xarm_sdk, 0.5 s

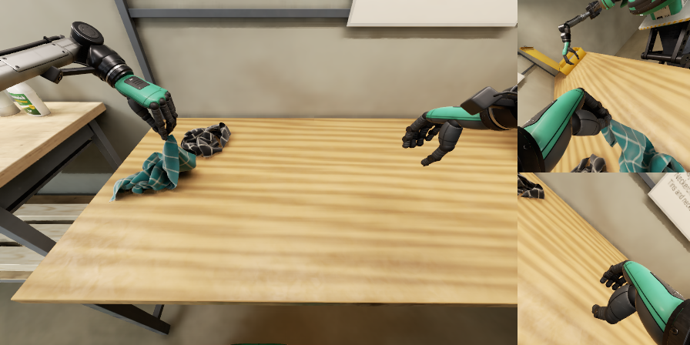R 503 -370 1016, 8 1 -100, 99 8 8, 45, tips 15 17 124, 21 77 125, 4 77 125, -13 77 122, -28 80 109. L 570 243 1023, -2 -12 -99, 31 94 -12, 0, tips 15 -46 124, 23 -52 126, 4 -45 124, -13 -47 122, -27 -49 110. Base. Head 0 35. Camera 152 -1 1281, 73 0 -69, 0 -100 0
right.set_servo_cartesian([503.2, -370.0, 1016.3, 175.6, -0.2, 94.8])
right.set_gripper_position(400)
right.move_thumb(14.7, 16.8, 124.2)
right.move_index(21.1, 76.9, 125.3)
right.move_middle(3.7, 77.1, 125.3)
right.move_ring(-12.8, 77.5, 121.8)
right.move_little(-28.0, 79.7, 109.4)
left.set_servo_cartesian([570.5, 243.1, 1023.4, -172.8, 1.1, 161.8])
left.set_gripper_position(0)
left.move_thumb(14.9, -46.4, 123.8)
left.move_index(22.5, -52.3, 126.2)
left.move_middle(4.4, -44.5, 123.7)
left.move_ring(-12.5, -46.9, 121.7)
left.move_little(-27.4, -48.5, 109.6)
base.move(0.0, 0.0, 0.0)
head.move(0.0, 34.9)

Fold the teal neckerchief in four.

right.set_servo_cartesian([502.9, -369.7, 1016.5, 175.6, -0.2, 94.8])
right.move_thumb(14.8, 16.6, 124.2)
right.move_index(21.1, 77.3, 125.2)
right.move_middle(3.7, 77.2, 125.3)
right.move_ring(-12.8, 77.7, 121.8)
right.move_little(-27.9, 79.9, 109.4)
left.set_servo_cartesian([572.9, 246.5, 1082.4, -166.7, 2.4, 179.5])
left.move_thumb(18.0, -66.1, 114.7)
left.move_index(20.0, -38.6, 120.6)
left.move_middle(4.7, -42.4, 122.7)
left.move_ring(-12.5, -47.5, 121.7)
